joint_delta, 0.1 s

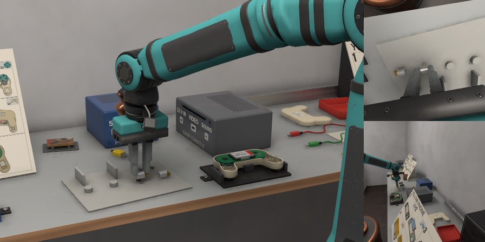R joints -24 -7 120 -1 64 18, 525 202 40, 5 1 -100, -12 99 0, 18. Camera -591 572 542, 87 -37 -32, -39 -92 1

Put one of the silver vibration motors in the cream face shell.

R500496489500515499498
